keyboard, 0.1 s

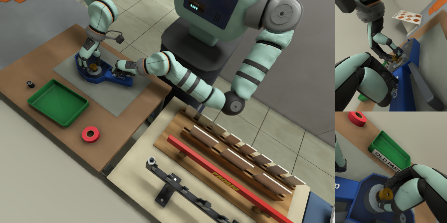R -212 581 463, 1 100 0, -70 0 -71, 21, tips 13 20 105, 20 54 106, 5 55 105. L -114 593 437, -43 90 2, 90 43 -5, 0, tips 18 -37 67, 14 -43 105, 5 -37 62. Base. Camera 1483, 12 89 44, 99 -14 0

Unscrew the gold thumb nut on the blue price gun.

R> q11 x17 thumb 0 7 -2 index 0 -3 -1 middle 0 -3 -2
